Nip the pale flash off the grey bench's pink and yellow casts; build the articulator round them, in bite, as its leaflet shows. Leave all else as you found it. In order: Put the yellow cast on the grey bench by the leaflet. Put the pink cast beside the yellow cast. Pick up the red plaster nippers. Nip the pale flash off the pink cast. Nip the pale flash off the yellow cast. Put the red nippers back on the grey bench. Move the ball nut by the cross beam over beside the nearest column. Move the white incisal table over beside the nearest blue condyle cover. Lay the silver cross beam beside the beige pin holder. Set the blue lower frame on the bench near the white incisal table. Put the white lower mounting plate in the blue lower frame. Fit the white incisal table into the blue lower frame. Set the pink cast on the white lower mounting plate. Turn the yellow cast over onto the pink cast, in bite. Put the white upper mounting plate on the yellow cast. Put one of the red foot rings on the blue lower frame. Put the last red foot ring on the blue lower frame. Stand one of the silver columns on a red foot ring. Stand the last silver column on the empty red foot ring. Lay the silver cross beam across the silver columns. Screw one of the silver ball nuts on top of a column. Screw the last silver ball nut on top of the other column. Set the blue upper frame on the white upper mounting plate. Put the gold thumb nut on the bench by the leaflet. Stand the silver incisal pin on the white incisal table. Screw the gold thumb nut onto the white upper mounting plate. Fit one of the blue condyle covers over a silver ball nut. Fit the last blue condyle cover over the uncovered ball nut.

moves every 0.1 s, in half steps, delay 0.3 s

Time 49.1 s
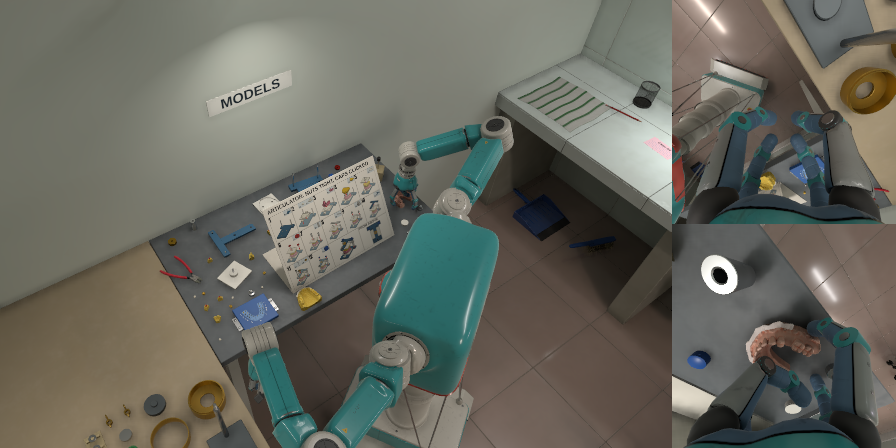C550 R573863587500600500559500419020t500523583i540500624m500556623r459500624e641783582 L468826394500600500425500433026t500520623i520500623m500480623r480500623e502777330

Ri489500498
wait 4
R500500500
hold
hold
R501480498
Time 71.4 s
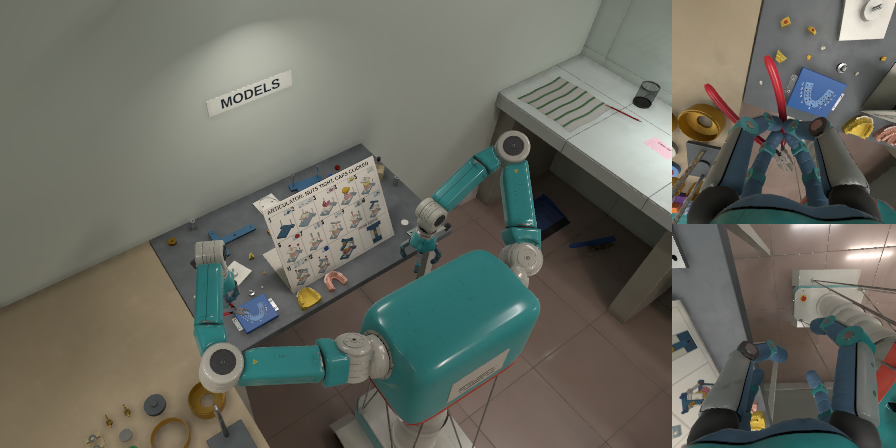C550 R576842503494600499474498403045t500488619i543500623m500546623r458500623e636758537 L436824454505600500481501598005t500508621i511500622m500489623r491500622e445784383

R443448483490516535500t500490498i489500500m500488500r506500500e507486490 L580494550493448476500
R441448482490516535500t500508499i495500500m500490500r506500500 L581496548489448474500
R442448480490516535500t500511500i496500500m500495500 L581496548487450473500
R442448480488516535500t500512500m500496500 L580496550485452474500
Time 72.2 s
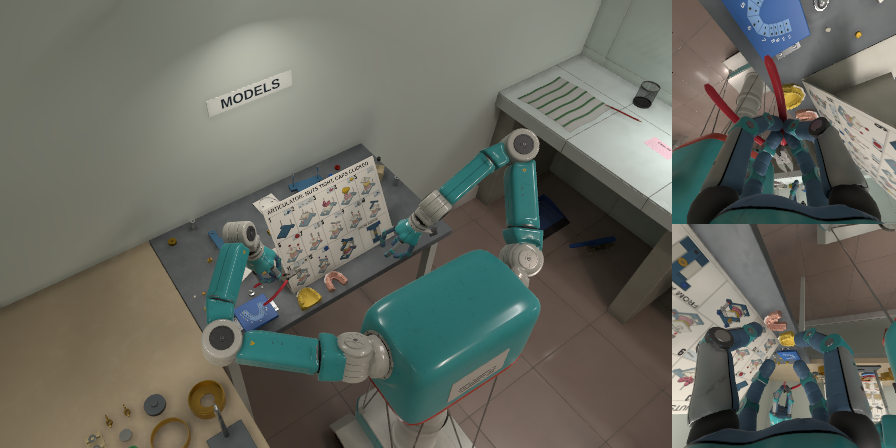C550 R549819494443582494461466415046t500464624i523500623m500524623r477500624e638753534 L472824477541591504424531557005t500508621i511500622m500489623r491500622e443789404

R472474489492506519500t500504499i497500499m500497499r503500499 L580496550476456473500
R483482493496504512500t500510498i491500496m500490496r510500496 L580496550474458472500
R491488495497502505500t500514495i486500492m500486492r514500492 L581496548470458472500
R496492498498500504500t500498501i506500502m500506502r495500502 L577496543470462475500
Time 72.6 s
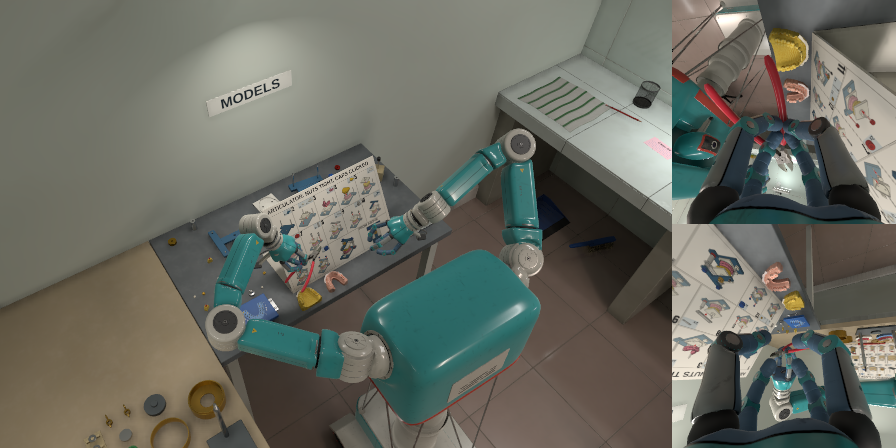C550 R539811491428569492462452421032t500473622i519500622m500519622r481500622e636754534 L488823486555583506418552526005t500508621i511500622m500489623r491500622e444790413

Rt500494503i512500505m500512505r488500505 L566498538474470477500
R501498498 L552498530480476482500
L538496523484482487500
L526496514490488490500
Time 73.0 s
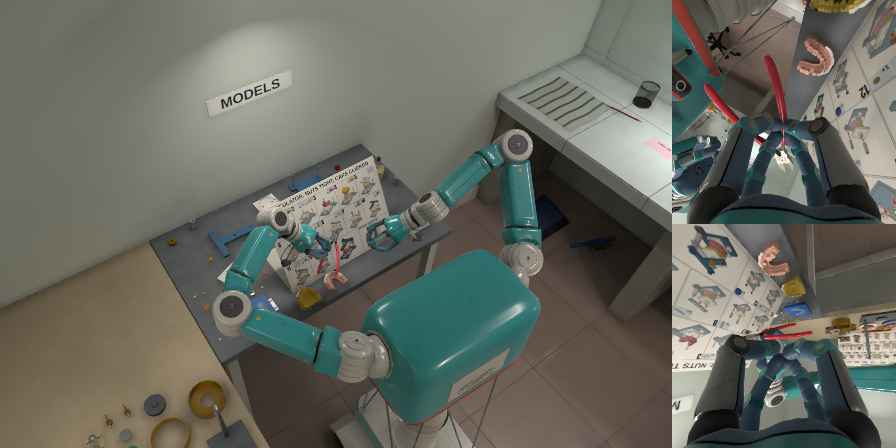C550 R536809491424565491464448423010t500485619i509500617m500509617r491500618e635755535 L505823497568573507428569488005t500508621i511500622m500489623r491500622e447792424

L516496509495494493500
Rm500501500r499500500 L508496502497498496500
L503496499
hold
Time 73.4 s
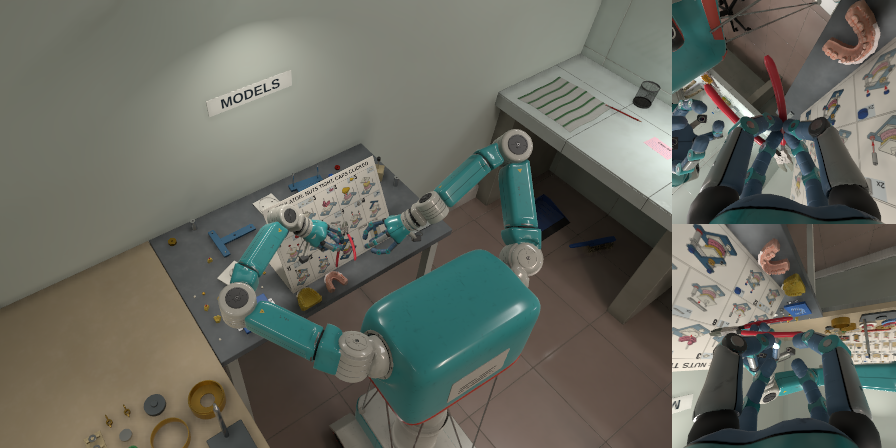C550 R536809491424565491464447423031t500477623i522500623m500522623r478500623e635755535 L515823502575566509439573470005t500508621i511500622m500489623r491500622e449794430

hold
hold
hold
R494500494501500498500
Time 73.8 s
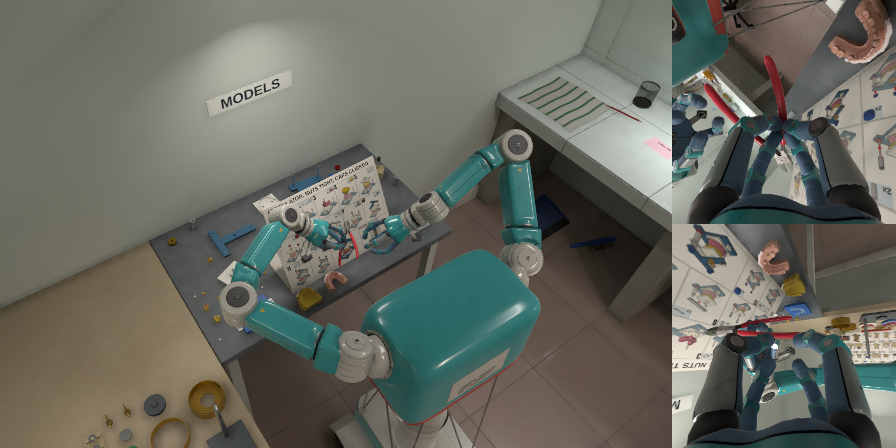C550 R536809491424565491464447423032t500477623i522500623m500522623r477500623e635755535 L516823503576564508441574468005t500508621i511500622m500489623r491500622e449794430

R487504491504500497500
R481510490505502496500
R478512490503502495500e465492490
R479514493502500496500
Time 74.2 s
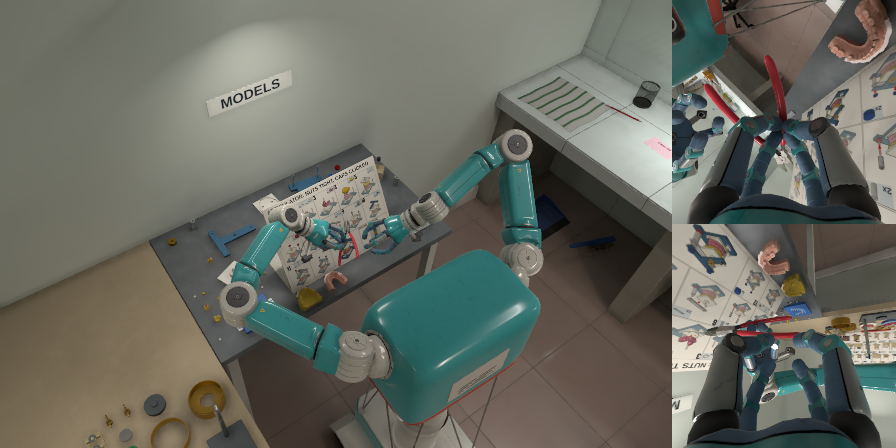C550 R536809490424565491464448423032t500477623i522500623m500523623r477500623e634755535 L516823503576565509441574468005t500508621i511500622m500489623r491500622e449794430

R480514494
R484514496
R488510498
R492506498
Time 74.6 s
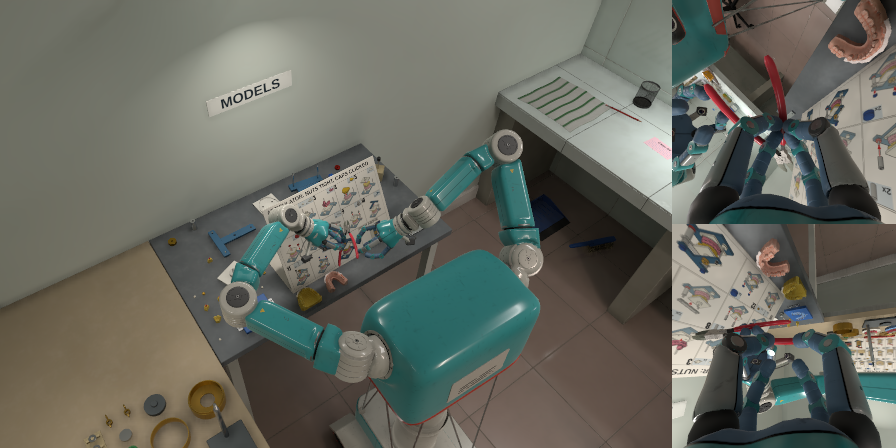C550 R531812489427567493462451422032t500477623i522500623m500523623r477500623e626754533 L515823503576565509441574468005t500508621i511500622m500489623r491500622e449794430

R496502498
R498500499
hold
hold
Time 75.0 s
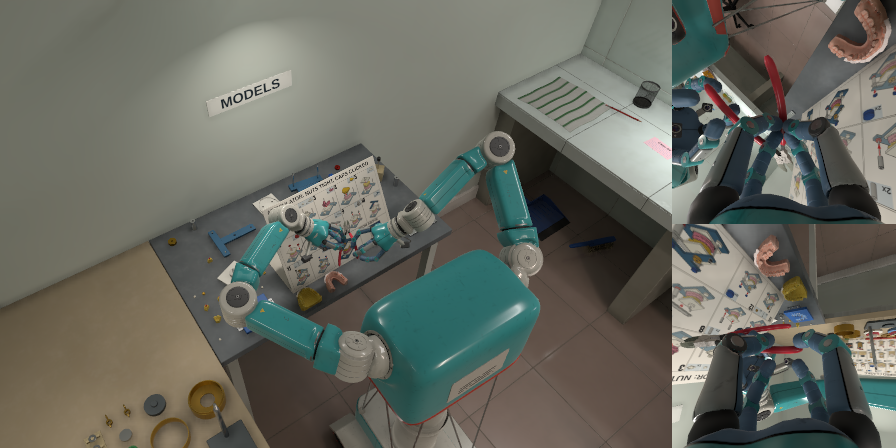C550 R528815488427567493462451422032t500477623i522500623m500523623r477500623e622756534 L515823503576565509441574468005t500508621i511500622m500489623r491500622e449794430

hold
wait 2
R502496496
hold
hold
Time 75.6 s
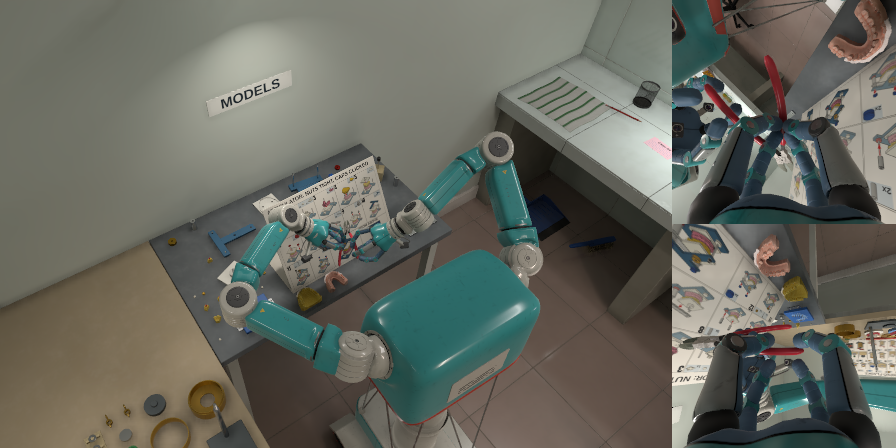C550 R528815488427567493462451422032t500477623i522500623m500523623r477500623e622756534 L515823503576565509441574468005t500508621i511500622m500489623r491500622e449794430

hold
Rt500505500i495500500m500495500r506500500
hold
Rt500505500i495500500m500495500r506500500
Rt500505500i495500500m500495500r506500500
Rt500505500i495500500m500495500r506500500
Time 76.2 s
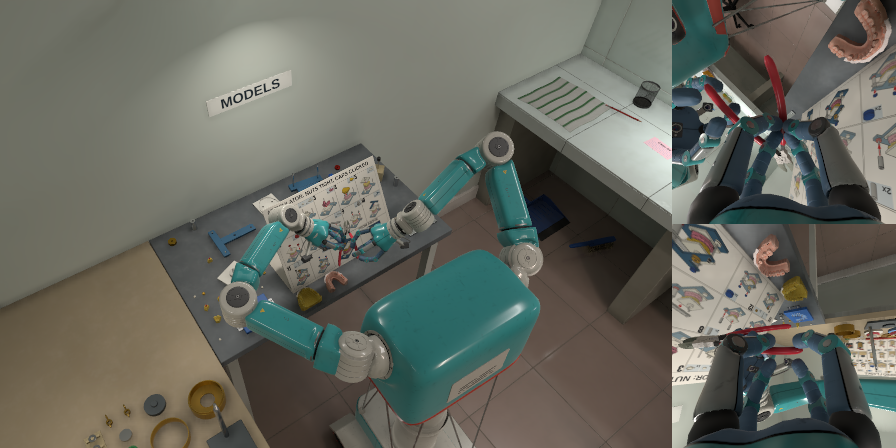C550 R528815488427567493462451422028t500479623i521500623m500521623r479500624e622756534 L515823503576565509441574468005t500508621i511500622m500489623r491500622e449794430

Rt500505500i494500500m500494500r506500500
Rt500505500i494500500m500494500r506500500
Rt500500499i494500499m500494499r502500499
R501498498t500502499i497500499m500497499r504500498
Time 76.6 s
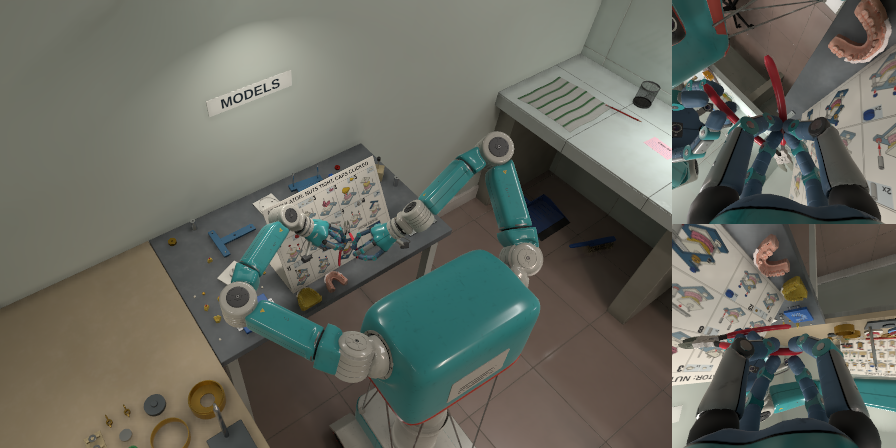C550 R528815488427568493462451422017t500485623i515500623m500515623r486500624e622756534 L515823503576565508441574468005t500508621i511500622m500489623r491500622e449794430

Rt500515492i480500488m500481488r522500487
Rt500515492i480500487r522500487
Rt500508496i487500492m500488493r513500493
Rt500508496i485500491m500486492r514500492
Rt500509495i484500490m500485491r515500491
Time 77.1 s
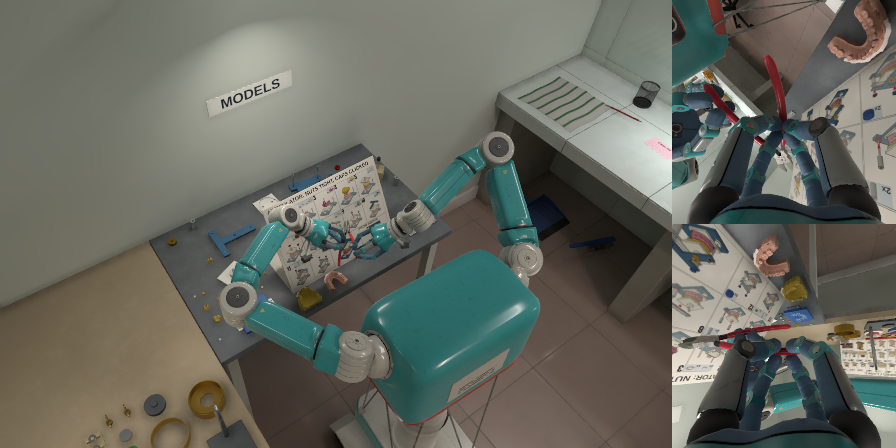C550 R528815488427567493462451422008t500489623i511500624m500511623r490500623e622756534 L515823503576565509441574469005t500508621i511500622m500489623r491500622e449794430

Ri483500489m500484490r517500490
Rt500510494i482500488m500483489r518500489
Rt500511493i480500487m500482488r519500488
Rt500512493i479500486m500480487r520500487 Lt500486491i478500485m500524483r522500484
Rt500513492i478500485m500479486r521500486 Lt500496497i490500493m500511492r510500493
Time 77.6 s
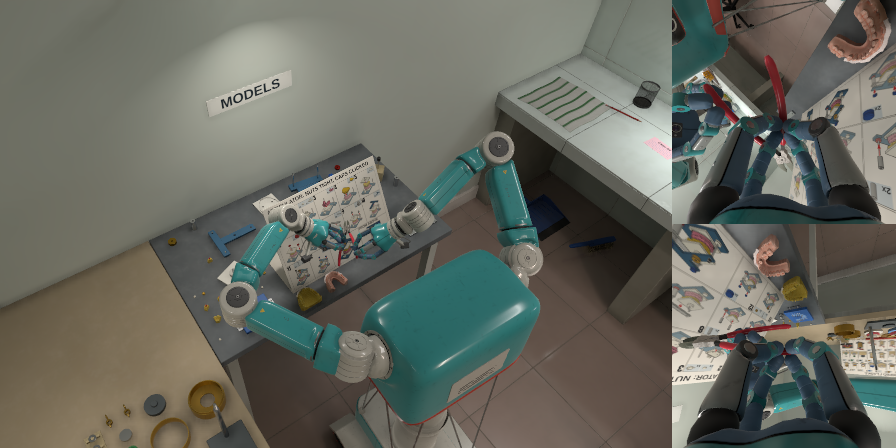C550 R528815488426567493462451422007t500490622i511500623m500510623r491500623e622756534 L515823503576565508441574469005t500508621i511500622m500489623r491500622e449794430

Ri477500484m500478485r522500485 Lt500508501i504500500m500496499r495500500
Rt500514491i476500483m500477484r523500484 Lt500512502i509500501m500491500r489500501
Rt500515490i475500482m500476483r524500483 Lt500513503i511500502m500490502r488500502
Rt500516490i474500482m500475482r525500482 Lt500508501i508500501m500492501
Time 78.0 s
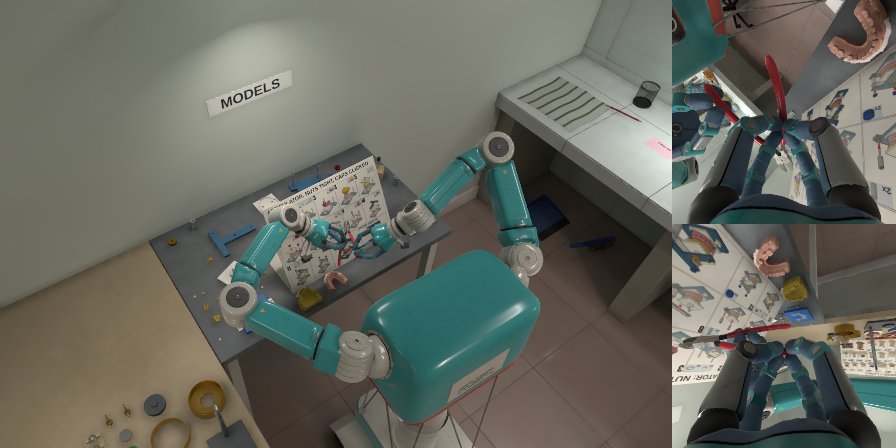C550 R528815488426567493462451422007t500490622i511500623m500510623r491500623e622756534 L515823503576565508441574469006t500508621i511500622m500489622r491500622e449794430

Rt500517489i473500480m500474480r526500480 Lt500502501i503500501m500497501r496500501
Ri472500479m500473479r527500479 Lr499500500
Rt500518488i471500478m500472478r528500478 Lt500499500
Rt500519487i471500477m500471477r529500477 Lr501500500
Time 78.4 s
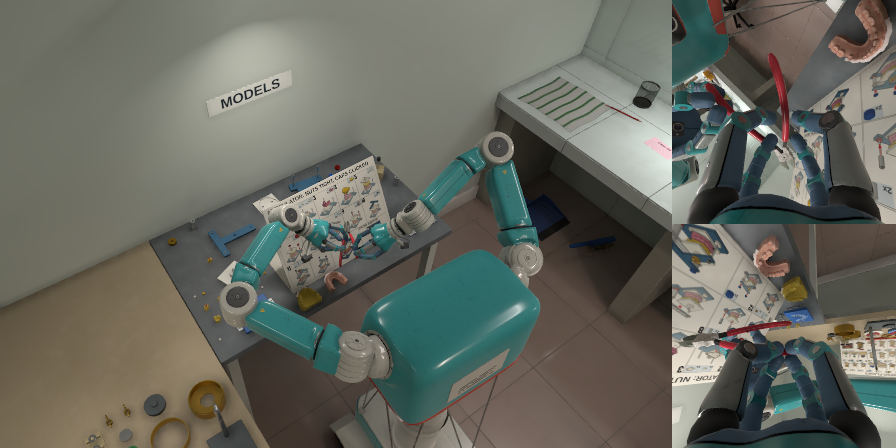C550 R528816488427568493462451422007t500490622i511500623m500510623r491500623e622756534 L516822503576564509441574468028t500521623i520500623m500480623r479500623e449794430

Rt500519486i470500475m500470476r530500475 L495492497
Rt500520486i469500475m500469475r531500475 L482482495
Rt500521485i468500473m500469473r532500473 L467472494
Ri467500472m500468472r532500472 L456468490
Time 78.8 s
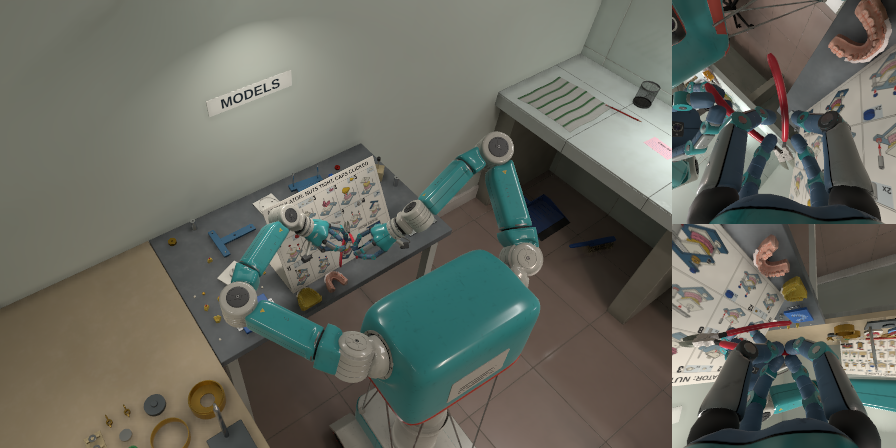C550 R528816488427568493462451422006t500491622i511500623m500510623r491500623e622756534 L515822503576564508441574468027t500520623i520500624m500480623r479500623e449794430

R505498503505496498500t500522484i467500471m500467471r533500471 L465486486507506508500
R512500511514488494500t500523483i466500470m500466470r534500470 L491520484518520521500
R521504520525480486500t500523482i465500468m500466468r535500468 L510542485528532533500
R530508530533470481500t500524481i464500467m500465467r535500467 L518546487531540539500
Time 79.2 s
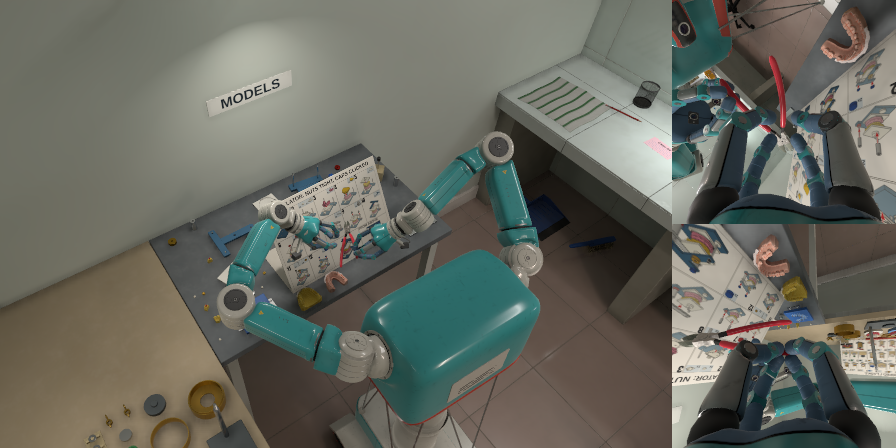C550 R528816488427568493462451421006t500491622i511500623m500510623r491500623e622756534 L507817502575565509440574469027t500520623i520500624m500480623r480500623e448792428

R536510538540462476500i464500466m500464466r536500466 L518544487530546541500
R540512544544454474500t500525480i463500465m500464465r536500464 L520542488527550542500
R542514548543448471500t500525479i463500463m500463463r537500463 L521542491525550543500
R542516548542444468500t500526478i462500462m500462462r538500461 L522544489520552543500
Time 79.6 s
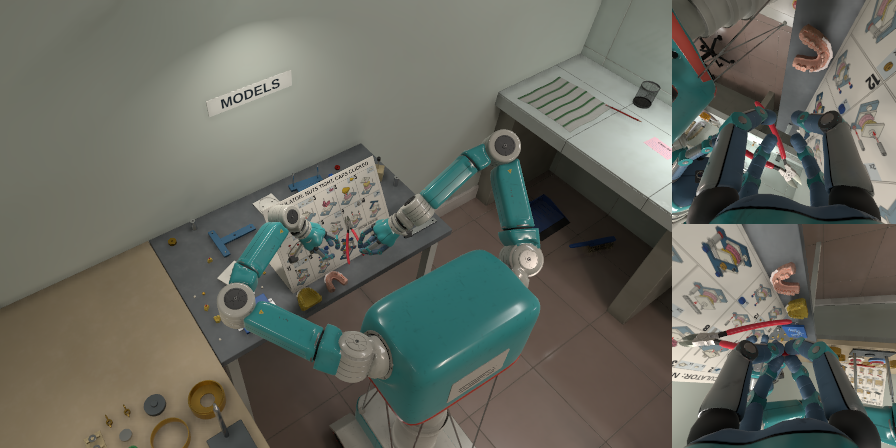C550 R533818494436576495473472408006t500491621i510500623m500510623r491500623e625752532 L509827499559580507419559501027t500520623i520500624m500480623r480500623e449791428

R543516546538442468500t500527478i462500461m500462461r538500460 L522542489517554541500
R542516545533440468500t500527477i461500460m500461460r539500459 L522542489512556541500
R541516547530438469500e504512509 L519540490507552538500
R542516548527438467500 L518534492504546531500
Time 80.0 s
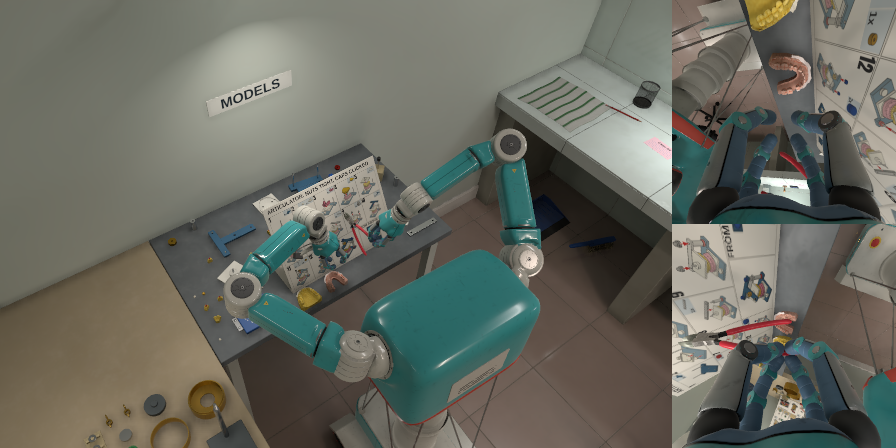C550 R542822505455589500509505401006t500491621i510500623m500510623r491500623e630752532 L513837496533594504414528543027t500520623i520500624m500480623r480500623e452790434

R543518546523438465500 L513526493503538524500
R541520547519436465500 L510518494499528518500
R539520546514436465500e493514508 L507512495498518512500
R539520546512436465500e492514507 L505506498501510507500e510492510
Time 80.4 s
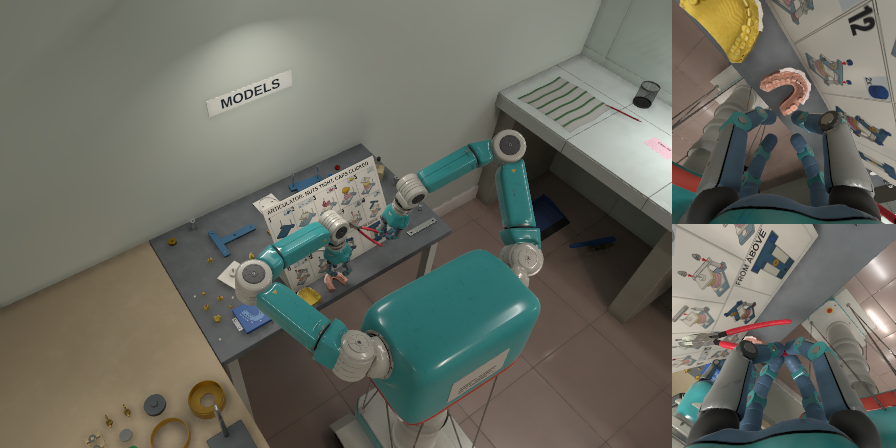C550 R552826516477597505554517418006t500491621i510500623m500510623r491500623e631755535 L516846495509600501432505573027t500520623i520500624m500480623r480500623e458789443

R540520544508434464500e491518509 L504502497500506504500
R540524544502436462500e488520509
R538526543499446468500
R537528541500464479500
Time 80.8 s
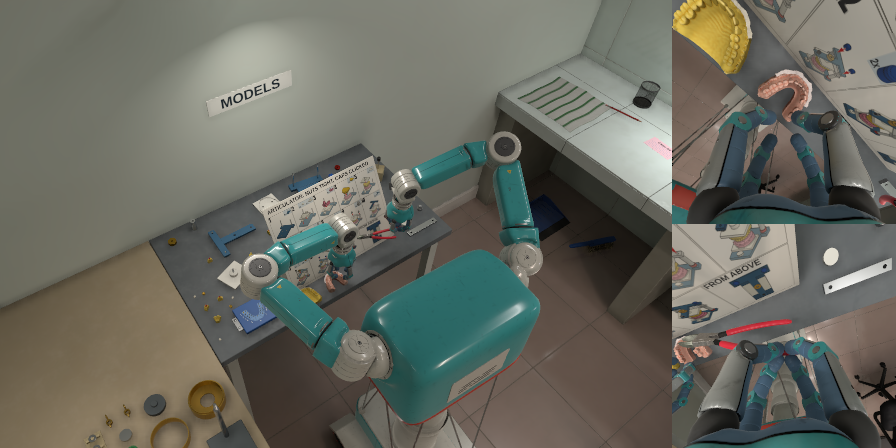C550 R561832527501600510589504454006t500491621i510500623m500510623r491500623e629759537 L517849494500600500442500581027t500520623i520500624m500480623r480500623e461788447

R530528532499482490500
R519528519500494496500
R507522508
R502514501
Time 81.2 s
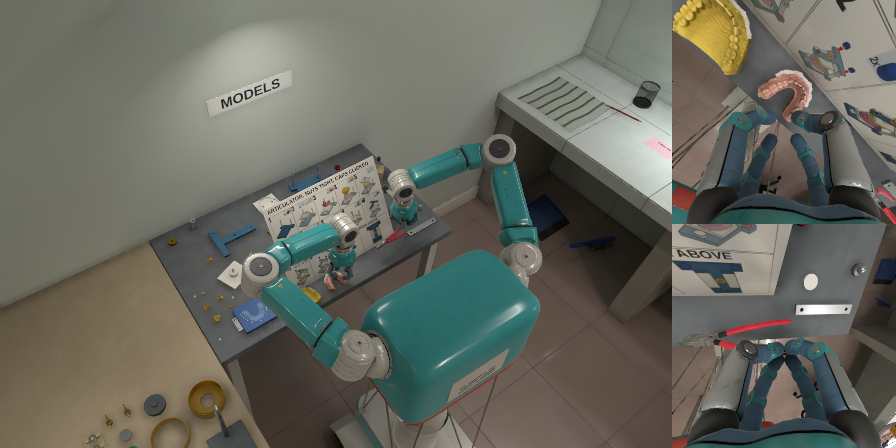C550 R569838536517598513598485486006t500491621i510500623m500510623r491500623e628764539 L517849494500600500442500582027t500520623i520500624m500480623r480500623e461787448

R501506498
hold
hold
hold
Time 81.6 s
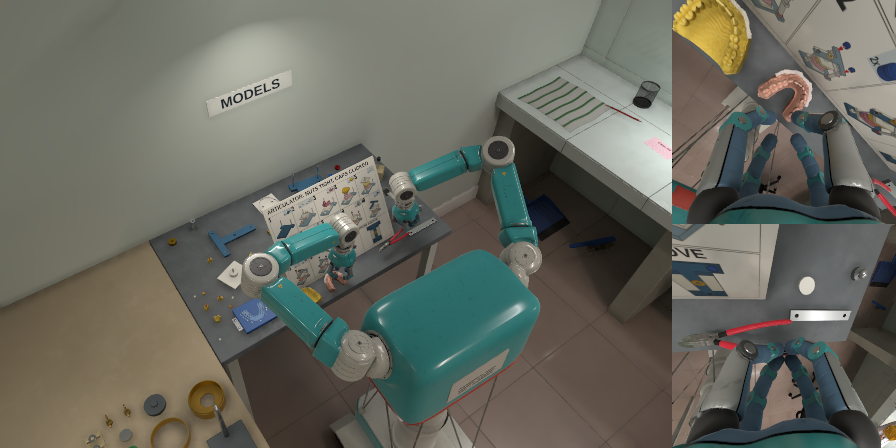C550 R571843538518597513598483488006t500491621i510500623m500510623r491500623e629767541 L517849494500600500442500582027t500520623i520500624m500480623r480500623e461787448

hold
Lt500492500i505500499m500495499r495500499
Lt500487497i508500501m500492501r492500501
Lt500482490i511500502m500489502r489500502
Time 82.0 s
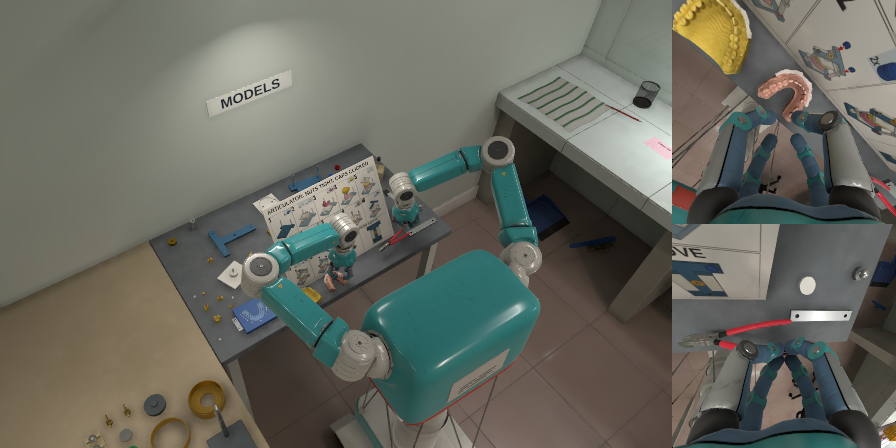C550 R571843538518597514598483488006t500491621i510500623m500510623r491500623e629767541 L517849494500600500442500582027t500520623i520500624m500480623r480500623e461787448

Lt500480486i512500502m500488502r488500502
Lt500482485i511500502m500489502r489500502
Lt500486487i510500501m500489501r490500501
Lt500488488i510500500m500490500r490500500
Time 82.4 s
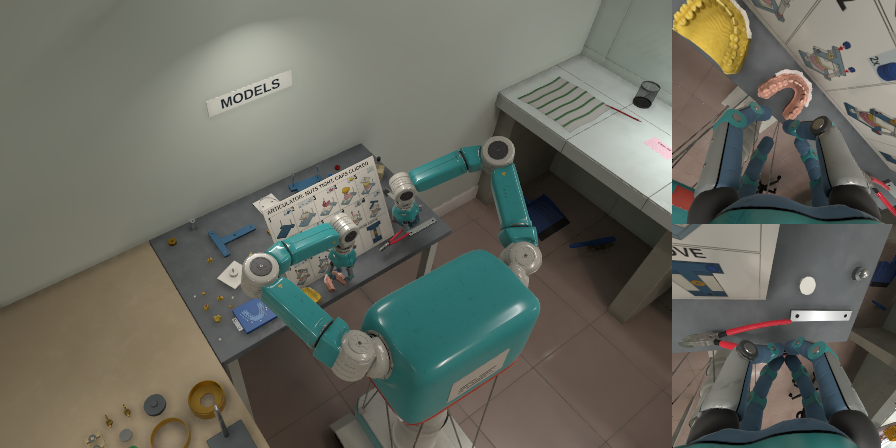C550 R571843538518597514598483488006t500491621i510500623m500510623r491500623e629767541 L517849494500600500442500582019t500504617i529500625m500471624r472500625e461787448

Lt500489485i508500500m500491500r491500500
Lt500490486i508500499m500491499r492500499
Li508500499m500492499r492500499
Lt500497494i508500499m500492499r492500499
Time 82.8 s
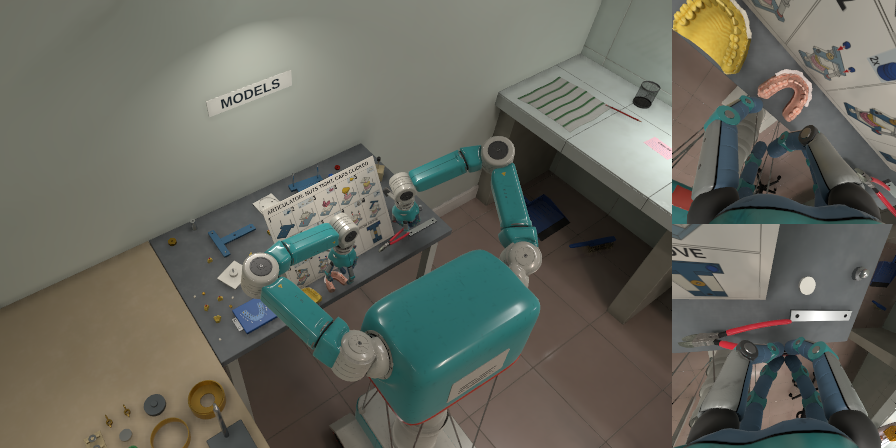C550 R571843538518597514598483488006t500491621i510500623m500510623r491500623e629767541 L517849494500600500442500582013t500485601i541500626m500459626r460500626e461787448

Lt500499496i508500498m500492498r492500498
Li508500498m500493498r492500498
Lt500500497
Lt500500497
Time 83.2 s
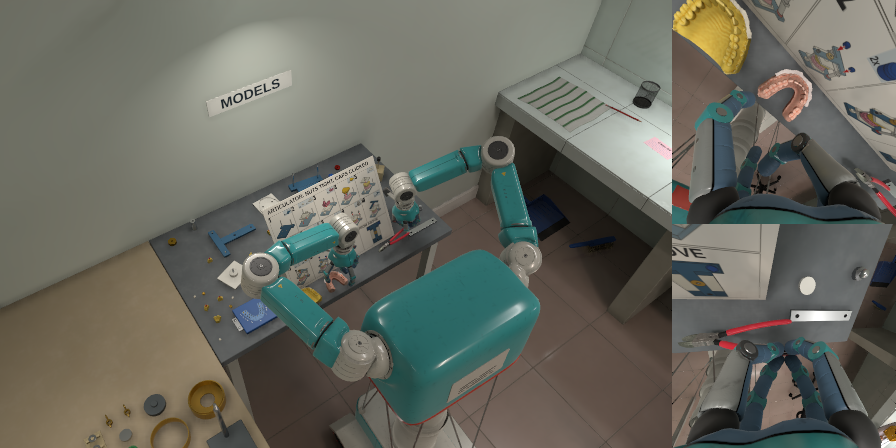C550 R571843538518597514598483488006t500491621i510500623m500510623r491500623e629767541 L517849494500600500442500582014t500477588i550500625m500450625r451500625e461787448

Lt500500498
hold
Lt500500501
Lt500500501
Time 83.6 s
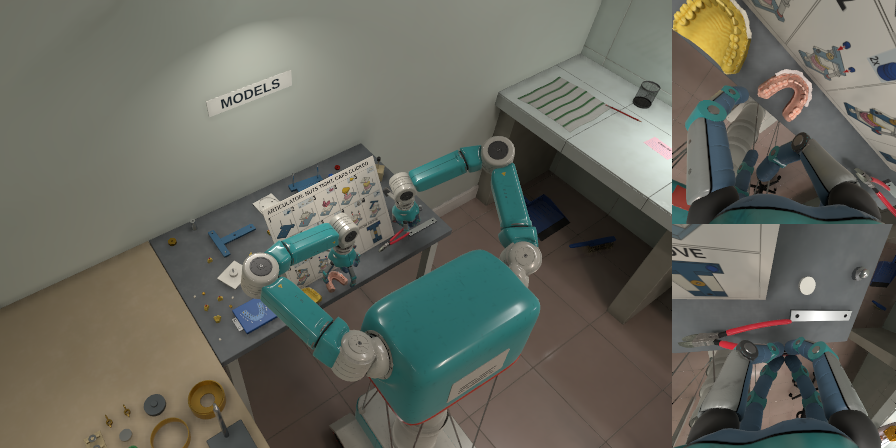C550 R571843538518597514598483488006t500491621i510500623m500510623r491500623e629767541 L517849494500600500442500582019t500477584i556500623m500444623r444500623e461787448

Lt500500498
hold
hold
L494506499
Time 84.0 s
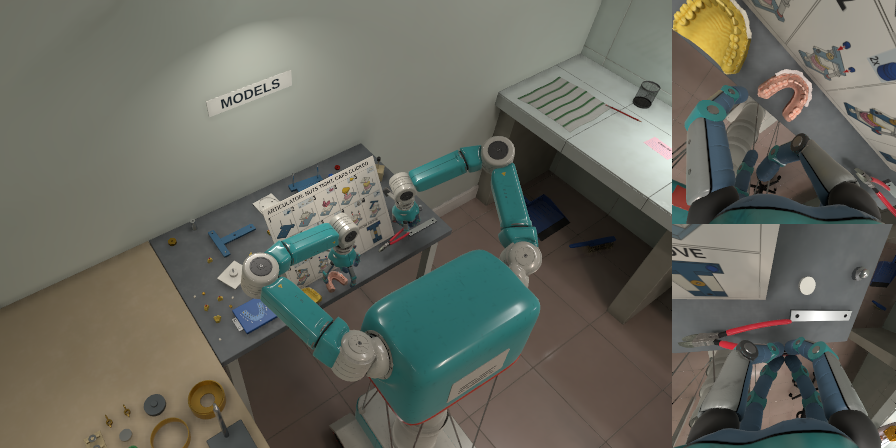C550 R571843538518597514598483488006t500491621i510500623m500510623r491500623e629767541 L517849494500600500442500582019t500477584i556500623m500444623r444500623e461787448

L488518501500502500500
L484526500t500500501
L483530502500504500500t500500502
L488534501
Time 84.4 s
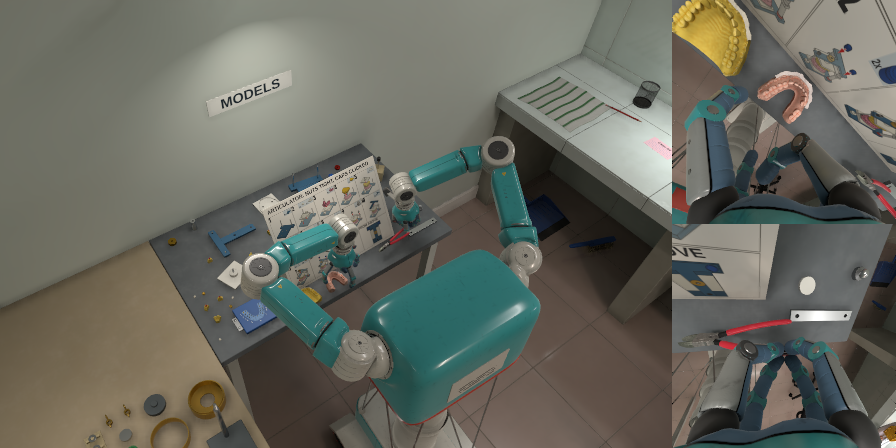C550 R571843538518597514598483488006t500491621i510500623m500510623r491500623e629767541 L516850494500600500442500582019t500477582i556500623m500444623r444500623e461788448

L493534501t500500502
L498530499t500500501
L501522498t500500498
L501516498
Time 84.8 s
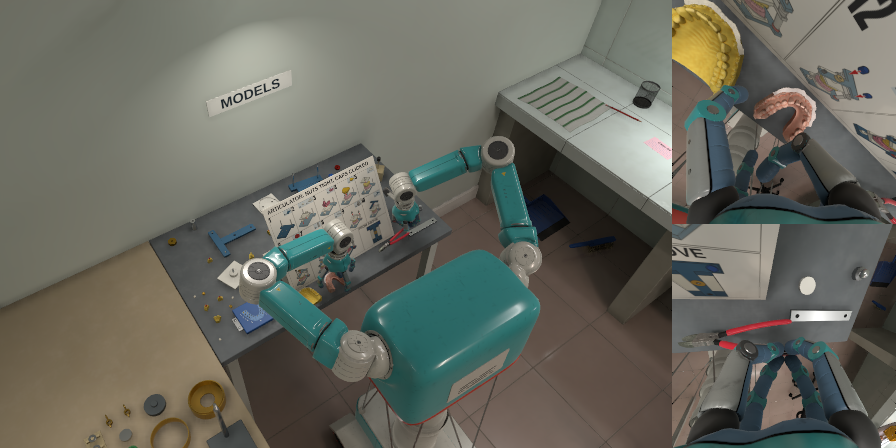C550 R571843538518597514598483488006t500491621i510500623m500510623r491500623e629767541 L513858495500600499444500583019t500477584i556500623m500444623r444500623e460792447

L501510498
hold
hold
Lt500500501
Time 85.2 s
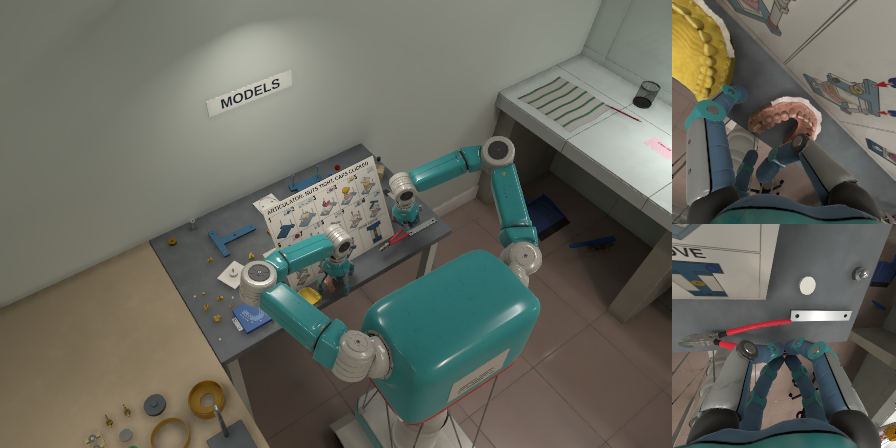C550 R571843538518597514598483488006t500491621i510500623m500510623r491500623e629767541 L513863495500600500444500583019t500477582i556500623m500444623r444500623e460795447

hold
Lt500500502i492500500r510500500
Lt500500502i487500500r513500500
Lt500500501i487500500r513500500
Lt500500498i489500500r511500500
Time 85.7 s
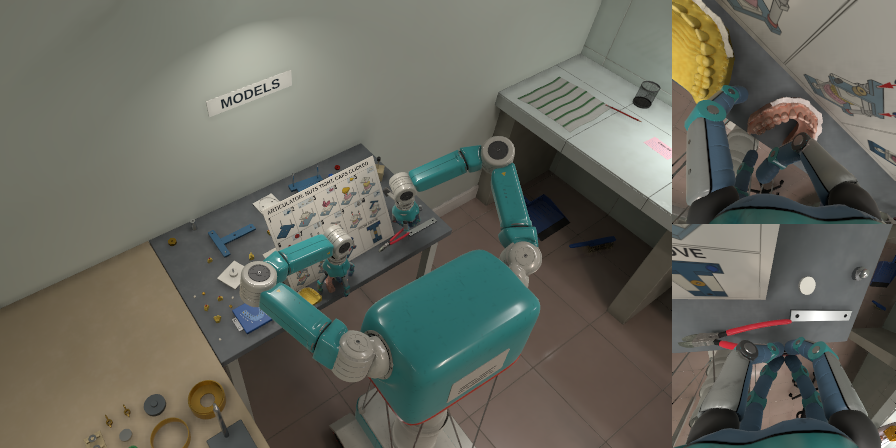C550 R571843538518597514598483488006t500491621i510500623m500510623r491500623e629767541 L513863495500600500444500583019t500477583i556500623m500444623r444500623e460796447

Li490500500r509500500
Li491500500r509500500
Li491500500r508500500
Li492500500r508500500
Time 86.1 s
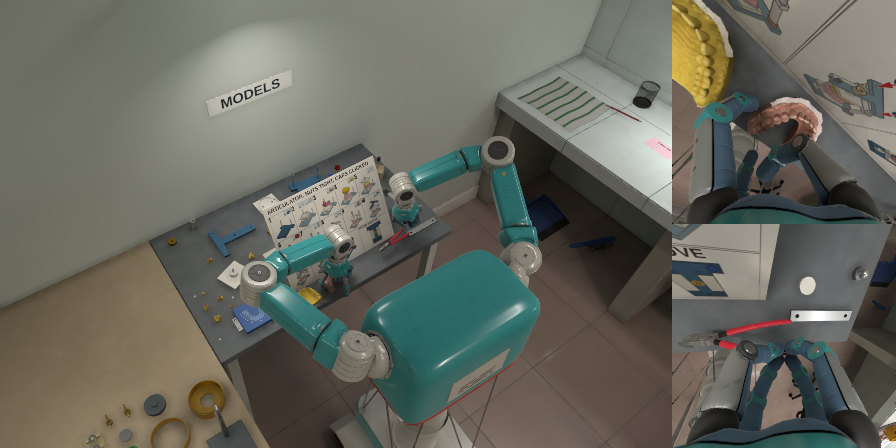C550 R571843538518597514598483488006t500491621i510500623m500510623r491500623e629767541 L513863495500600500444500583019t500477583i542500623m500444623r459500623e460796447

Lt500500501i491500500r508500500
Lr509500499
Li491500499r509500499
Lt500500501
Lt500500502
R501498498 L501496498
R501504498 L501482498
